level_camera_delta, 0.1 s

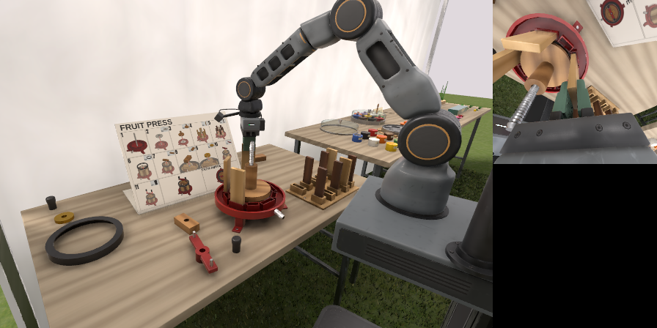R 17 298 873, 0 100 0, -10 0 100, 11. Base. Camera 500, 1 38 92, 100 -3 0

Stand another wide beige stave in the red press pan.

R500509501500500500495 B500500500
